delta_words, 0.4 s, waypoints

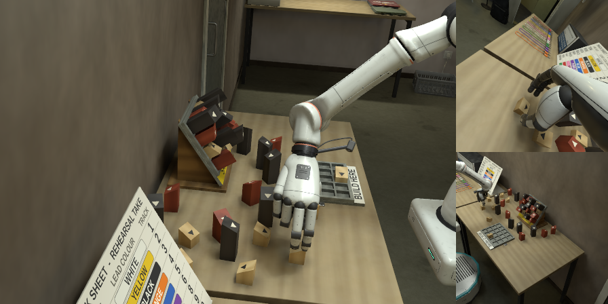R 228 730 1060, 0 100 1, -20 1 -98, 65, tips 21 23 177, 34 110 178, 8 110 178, -14 57 94, -30 55 84. Base. Camera 814, 3 44 90, 100 -6 0

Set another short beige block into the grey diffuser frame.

R left 2 down 2 near 3 tipnear 1 tipleft 1 close 1t500501500i500500500r500501499l500500500 B500500500
